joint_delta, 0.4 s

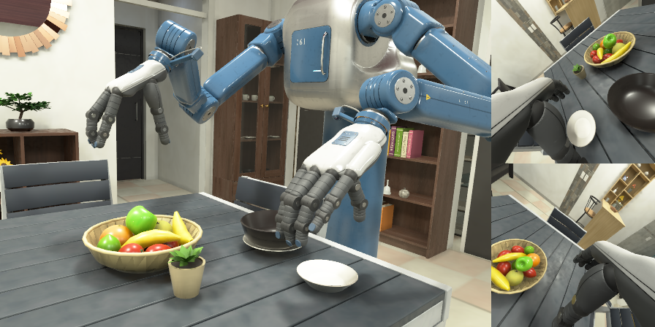R joints 50 6 -47 87 13 -91 47, 831 54 968, 0 0 -100, 100 0 0, 136, tips 21 -15 175, 30 148 177, 6 149 178, -18 150 173, -40 147 146. L joints -1 53 -3 109 44 -63 16, 645 497 843, -2 -1 -100, -100 5 2, 136, tips 21 31 166, 30 -166 165, 5 -165 168, -18 -165 163, -40 -161 135. Torso joints 442. Camera 1181 920 1061, -62 -77 -16, -78 62 4

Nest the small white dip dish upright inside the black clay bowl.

R500500500500500500500500 L492484497463473532499500t500500500i500502502m500500500r500500500l500500500
